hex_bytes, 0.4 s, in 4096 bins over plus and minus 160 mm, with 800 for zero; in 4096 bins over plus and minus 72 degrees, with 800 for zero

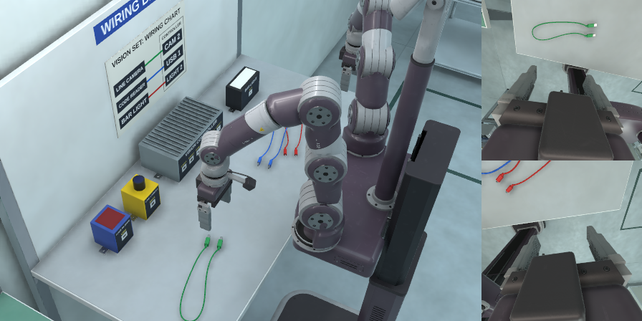R 403 1242 1637, 0 100 0, 45 0 89, 94. L -40 1162 970, 0 100 0, 45 0 89, 94. Base. Camera 2312, 1 71 70, 100 -2 0

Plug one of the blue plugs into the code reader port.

7F98098038008008000007F880A7FB800800800000ABB6DD7B7
